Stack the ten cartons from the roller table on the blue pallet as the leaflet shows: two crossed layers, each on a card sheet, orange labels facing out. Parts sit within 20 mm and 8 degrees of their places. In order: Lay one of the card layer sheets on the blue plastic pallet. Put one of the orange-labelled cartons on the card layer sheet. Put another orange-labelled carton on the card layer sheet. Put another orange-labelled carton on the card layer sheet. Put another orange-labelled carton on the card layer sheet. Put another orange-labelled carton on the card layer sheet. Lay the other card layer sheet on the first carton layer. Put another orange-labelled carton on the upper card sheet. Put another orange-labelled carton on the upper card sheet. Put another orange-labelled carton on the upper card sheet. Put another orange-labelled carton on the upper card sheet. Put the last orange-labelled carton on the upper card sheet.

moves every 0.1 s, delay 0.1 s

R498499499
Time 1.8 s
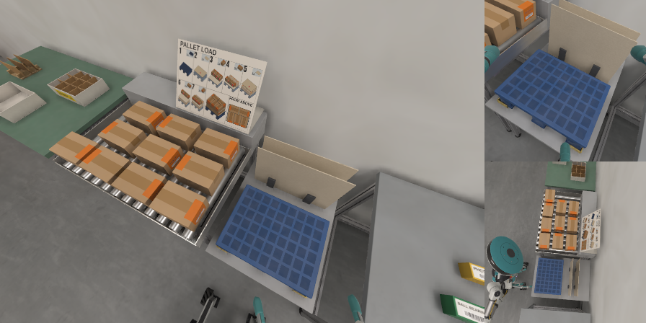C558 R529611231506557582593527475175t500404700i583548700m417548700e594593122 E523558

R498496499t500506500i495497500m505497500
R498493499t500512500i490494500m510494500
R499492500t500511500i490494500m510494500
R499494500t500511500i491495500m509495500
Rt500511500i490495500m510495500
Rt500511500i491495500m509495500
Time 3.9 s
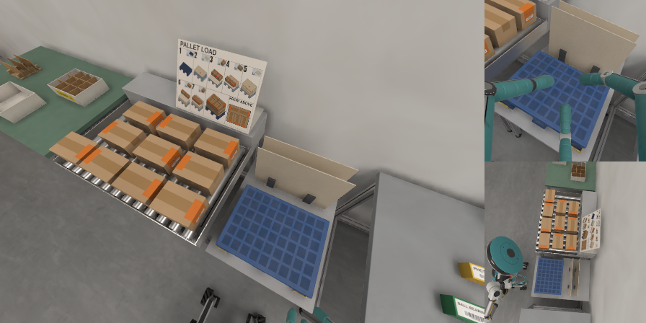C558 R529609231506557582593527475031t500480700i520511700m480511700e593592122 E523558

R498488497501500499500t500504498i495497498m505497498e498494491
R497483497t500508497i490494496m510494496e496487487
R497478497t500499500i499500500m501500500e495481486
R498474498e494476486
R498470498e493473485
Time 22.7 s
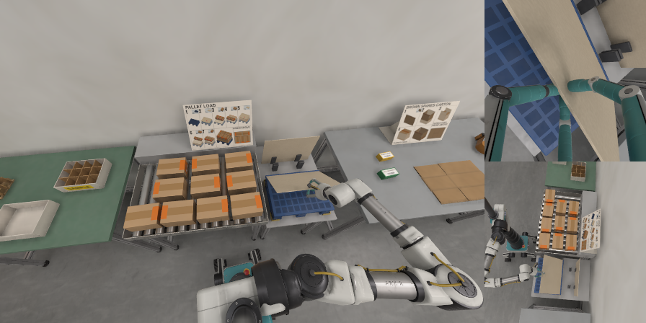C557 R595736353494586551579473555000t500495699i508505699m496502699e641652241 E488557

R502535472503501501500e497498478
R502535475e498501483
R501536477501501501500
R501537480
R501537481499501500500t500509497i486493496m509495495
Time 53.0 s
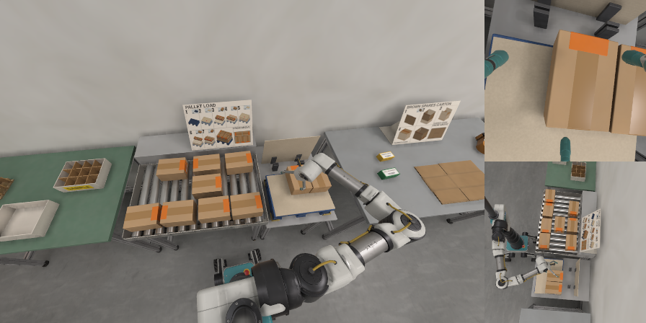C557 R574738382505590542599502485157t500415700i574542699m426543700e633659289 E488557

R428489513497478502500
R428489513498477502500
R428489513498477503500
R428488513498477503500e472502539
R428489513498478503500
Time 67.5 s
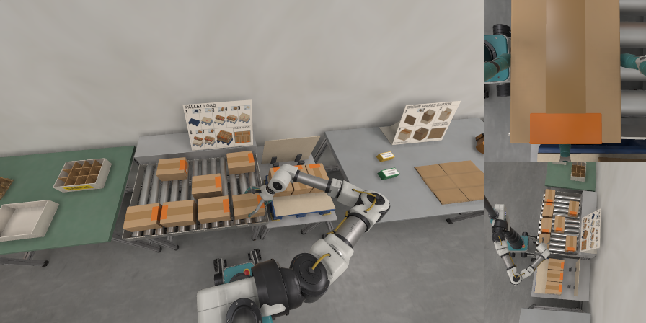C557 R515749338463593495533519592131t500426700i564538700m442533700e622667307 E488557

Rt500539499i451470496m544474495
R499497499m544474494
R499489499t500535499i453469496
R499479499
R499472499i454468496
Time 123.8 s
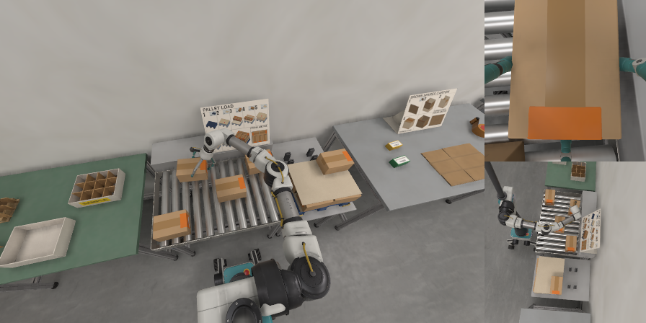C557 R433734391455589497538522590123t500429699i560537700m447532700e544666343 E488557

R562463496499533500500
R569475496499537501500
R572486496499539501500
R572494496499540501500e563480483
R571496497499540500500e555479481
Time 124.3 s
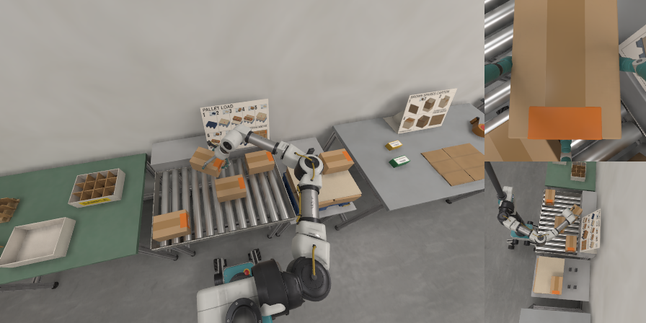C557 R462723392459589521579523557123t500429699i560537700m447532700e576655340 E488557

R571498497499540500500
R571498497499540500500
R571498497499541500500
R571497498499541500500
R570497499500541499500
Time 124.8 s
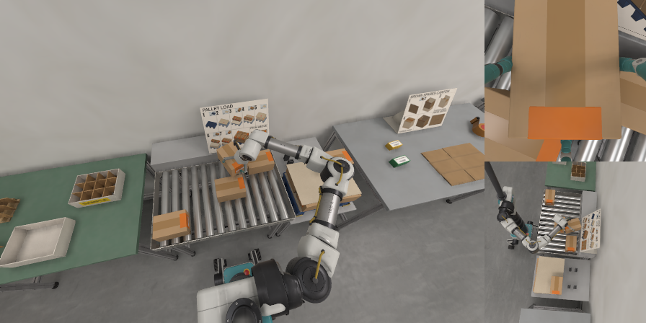C557 R495723393478589540597524500123t500429699i560537700m447532700e594649331 E488557

R570497500500541499500e525492483
R570497500500541499500
R570497500500541499500
R570497501500540499500
R570497501500540499500
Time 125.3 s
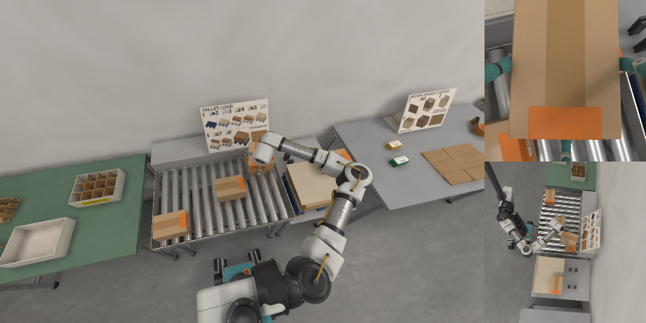C557 R528723395506589544579523443123t500429699i560537700m447532700e605647324 E488557

R571497502500540500500
R570497502500541500500e514500488
R569497502500540499500
R566498503500538499500
R562504503500535499500i456466495m543476494
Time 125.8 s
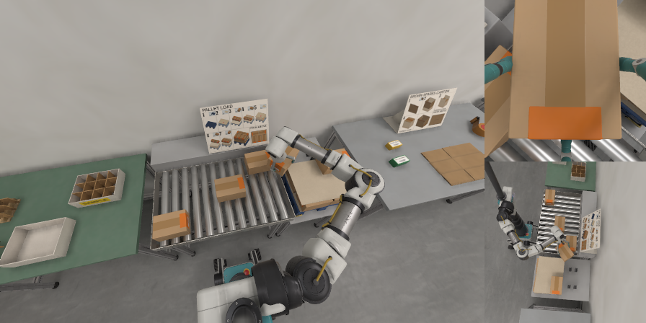C557 R561723396530590532531523408123t500429699i560537700m447532700e611648319 E488557

R558512502500533499500
R553520502500530499500
R548525502500527498500
R538527502501520498500
R526528500501514499500
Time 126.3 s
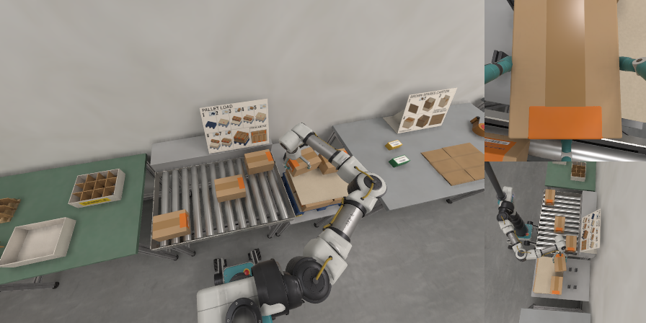C557 R587731396541590513484521404123t500429699i561536700m448532700e612652318 E488557

R514524500
R506519499501503499500t500527501i466474499m532481497
R501510499t500509501i488491501m511493500
Rt500499500i501500500m499500500
Rt500499500i501500500m499500500
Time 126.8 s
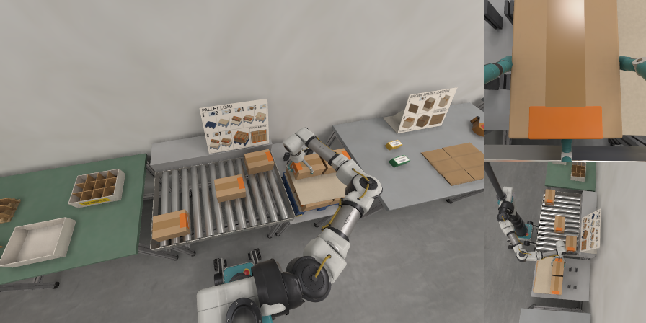C557 R592741397543590510476522406125t500428699i562537700m447533700e612655318 E488557

Rt500499500i501500500m499501500
Rt500499500i501500500m499501500
Rt500496500i504501500m494503500
Rt500490500i510504500m484507500
Rt500490500i510504500
Rt500497500i504502499
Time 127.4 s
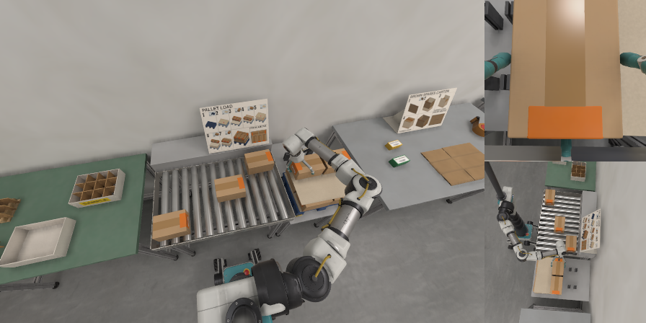C557 R592741397543589510476523406153t500415699i574542700m431540700e612655318 E488557

Ri498499500
Rt500503500
hold
hold
Rm499500500
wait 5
R498499499
hold
hold
hold
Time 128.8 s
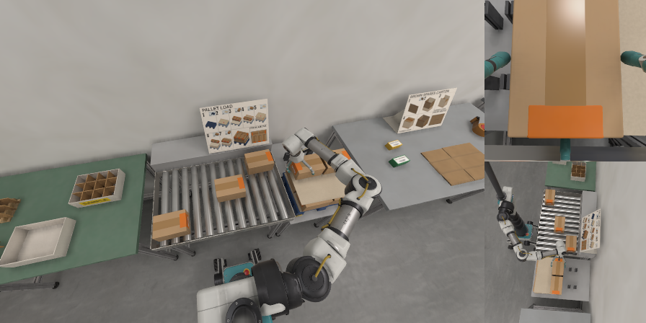C557 R592741397543589510476523406152t500418699i572542700m429541700e612656318 E488557

R500484498t500497501i502501500m498501500e502493498
R499469498m497502500e502488498
R499450498t500498500e503481496
R498442497500499499500e503481496
R495446497500498499500
R490460494499496499500
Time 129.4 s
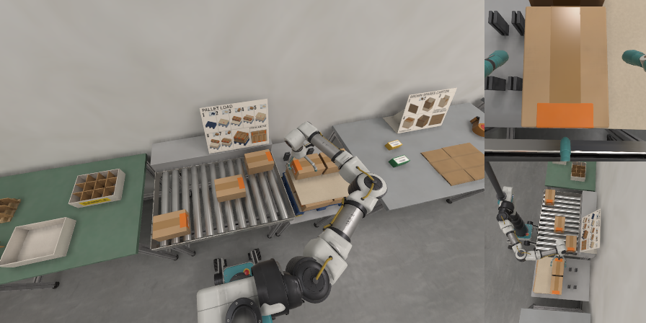C557 R592724397543589511477523406158t500415700i574543700m426543700e613648317 E488557

R481477490499491500500
R470490484500486500500
R457498476500479500500
R446501470500473500500
R438502466499469500500
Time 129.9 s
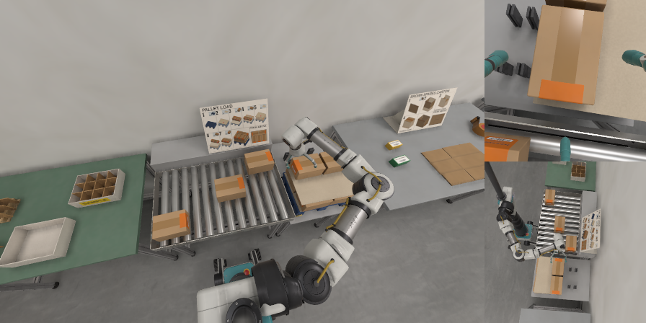C557 R580717391541589520496523403158t500415699i574543700m426543700e615646315 E488557

R433502464499467500500e499500500
R431503464499465500500e496498503
R430503463499465501500e494497506
R431503463499465501500e492499508
R432502463499465501500e489497510
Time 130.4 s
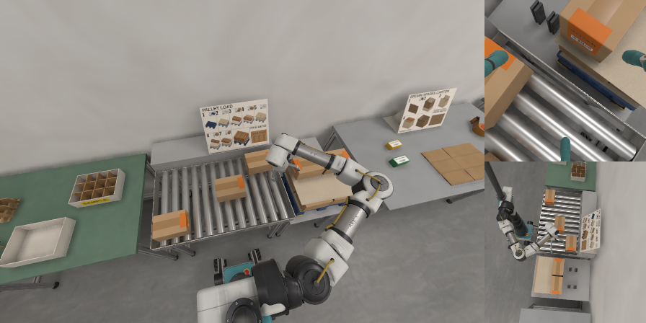C557 R550719377526589537546522414158t500415699i574543700m426543700e612645318 E488557

R432503464499465500500
R432503465499465501500
R432503465499465501500
R432503465499465501500
R432502465499465500500e472498520
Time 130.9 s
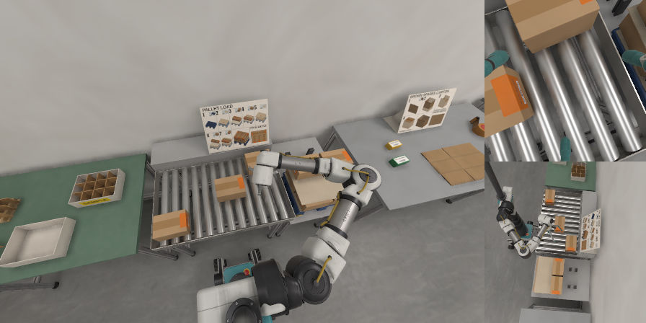C557 R519720362504590544584522449158t500415699i574543700m426543700e602645326 E488557

R432503466499465500500e469497520
R432503466499465501500e469497519
R432503466499465501500
R432502467500465501500
R432502468500465500500
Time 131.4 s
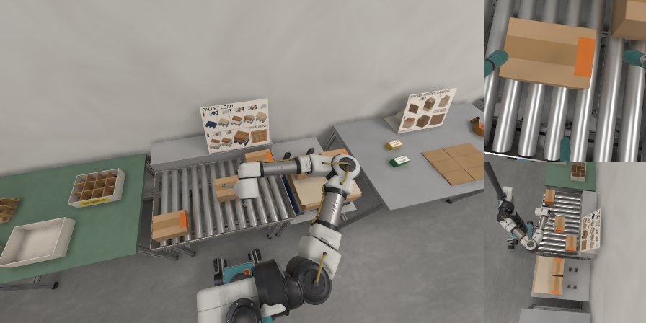C557 R487721346481590539598521500158t500415699i574543700m426543700e585643336 E488557

R431503468500464500500
R431503468499464500500e457505515
R430503468499465501500
R431503468499465501500
R430504468500465501500
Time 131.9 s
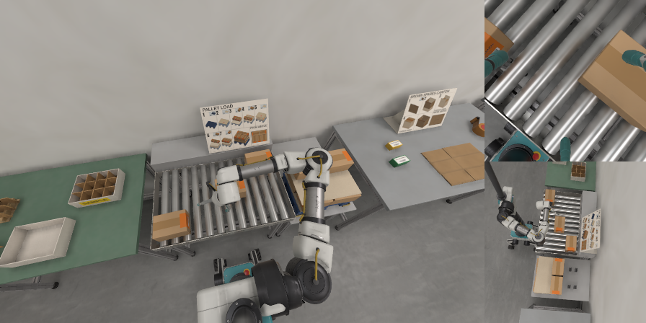C557 R456724332465591523584520550158t500415699i574543700m426543700e562646343 E488557

R430503468500465501500
R430503468500465501500
R432502469500466500500
R438502472500469500500e448515498
R446502476500473501500e453514495
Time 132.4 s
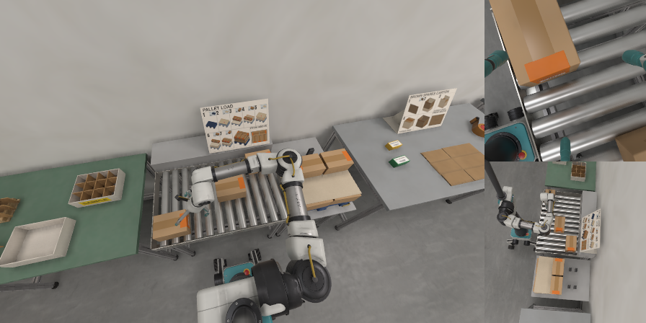C557 R426725316459591501547520586158t500415699i574543700m426543700e536652344 E488557

R459501482500480501500
R472501487500486501500
R485500492500492501500
hold
hold
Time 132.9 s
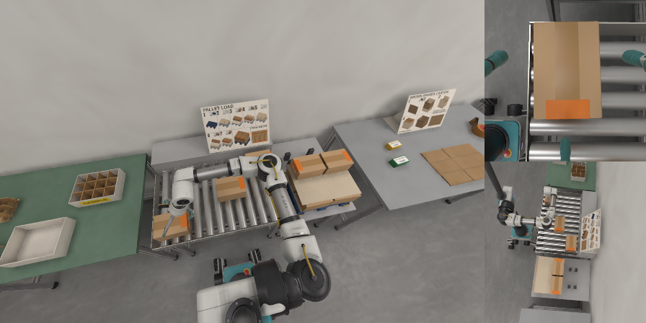C557 R412726309459591490524521595158t500415699i574543700m426543700e526656343 E488557

hold
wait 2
R499500499
R499501499
hold
hold
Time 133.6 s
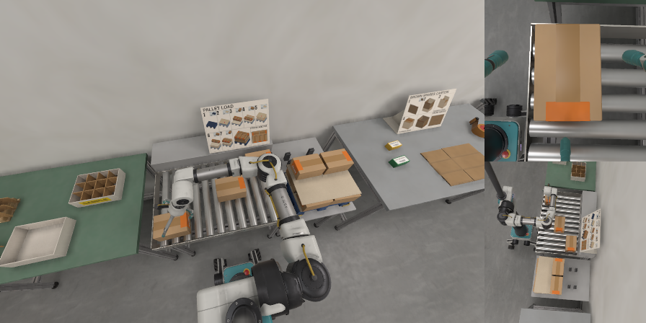C557 R412726310459591490523521595158t500415699i574543700m426543700e526656343 E488557

hold
R499510501
R499521502
R499534502
R499540501
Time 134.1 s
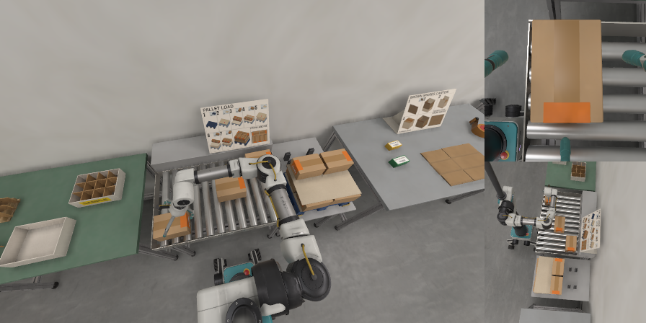C557 R411733310459591490523521595158t500415699i574543700m426543700e526660343 E488557

R499541500
R499537499t500503500i498499500m501499500
R500530499t500505500i496498500m503498500
R500522499t500505500i496498500m503498500
R500513499t500503500i496498500m503498500
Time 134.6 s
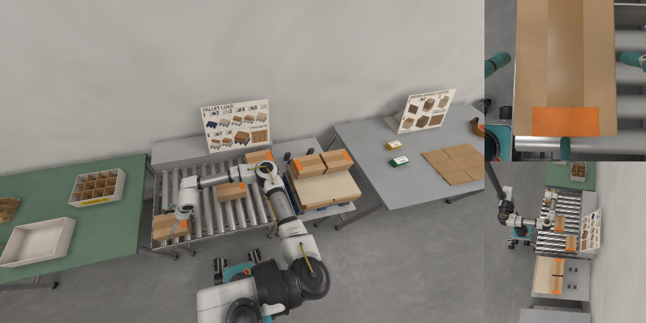C557 R411748311459591490523521595151t500419700i571541700m428541700e526668342 E488557

Rm503498500
Rt500504501i496497501m504498501
Rt500511501i487493502m512493502
Rt500504500i497498500m502499500
Rt500497499i503501499m504498498
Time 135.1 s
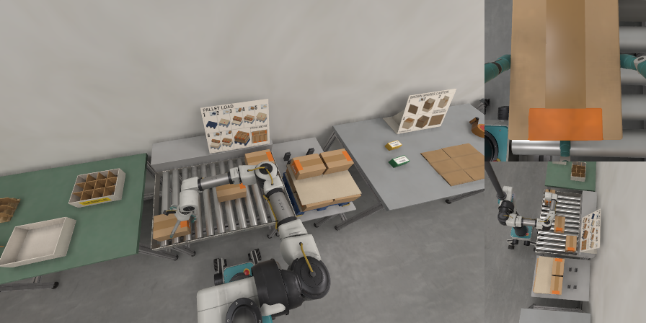C557 R411750311459591490523521595134t500426700i564538700m438536701e526670342 E488557

Rm505497498
Rm508495499
Rm509495500
Rt500516502i481489502m516491501
Rt500531501i462478500m533481498
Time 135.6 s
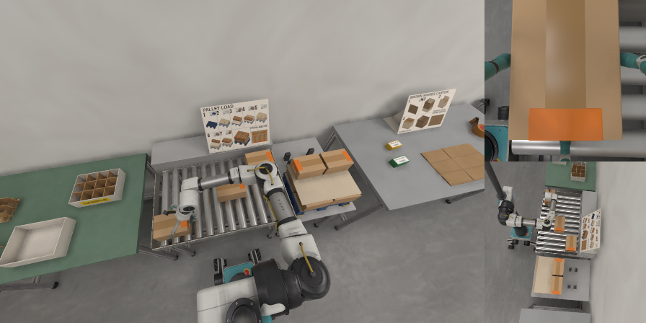C557 R412750311459591490523521595127t500425700i565537700m447530700e526670342 E488557

Rt500540499i450471496m544475493
hold
R499498499i452470496m543475493
R499490499t500535499i453469496
R499480499m543475492
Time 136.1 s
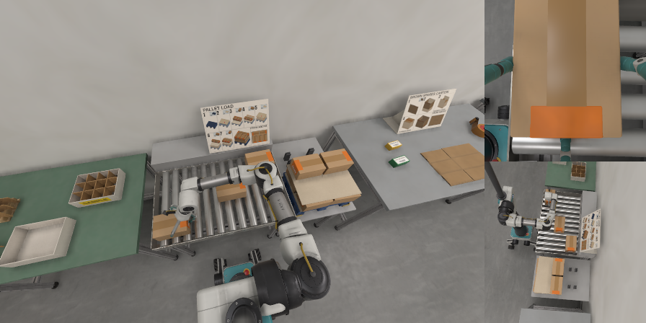C557 R412750311460591490523520595121t500430700i562538700m449530700e525669342 E488557

R499471499
R500470499
R500478498
hold
hold
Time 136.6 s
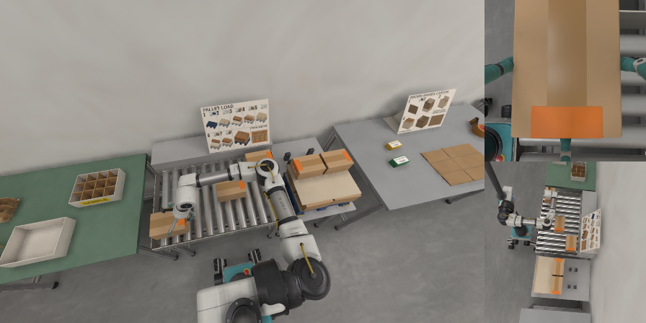C557 R412740310459591490523521595121t500430700i562538700m449530700e526664342 E488557

Ri454468496
hold
R501498499
R511494502500502501500
R524490505500505501500
R543484510500508501500
R557480513499510500500e557482507
